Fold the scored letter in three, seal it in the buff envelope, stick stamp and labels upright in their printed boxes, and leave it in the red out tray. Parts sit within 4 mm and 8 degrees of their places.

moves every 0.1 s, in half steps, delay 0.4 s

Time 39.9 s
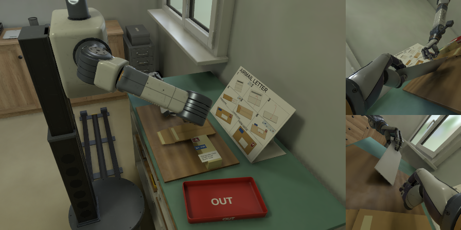C536 R517700521497591542494458590000t521544580i517548625m506544575r490540566l478539560e521618415 L489688565573558463449582526000t515457621i523444624m506445623r489458556l478459551e375638605

R505486491 L500462500494500487500
L500474500496500491500
L500486500
hold
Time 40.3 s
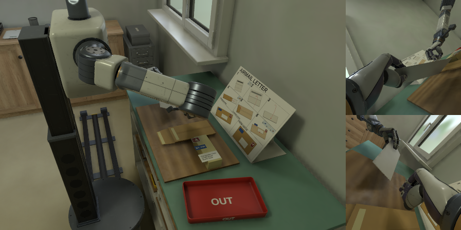C536 R521690515497591542494458590000t521544580i517548625m506544575r490540566l478539560e522607410 L489678565579548460457588521000t515457622i523444624m506445624r489458556l478459551e373637604

hold
Lm500513492
hold
hold
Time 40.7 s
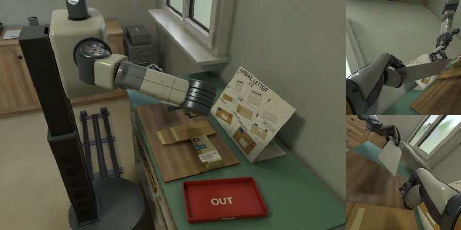C536 R521690514497591542494458591000t521544580i517548625m506544575r490540566l478539560e522604410 L489674565581543459462590519000t515457622i524445624m505446624r489458556l478459551e372637604

Le495510489
Le483526470
Lt502483493m502514492e476540454
Le477544447
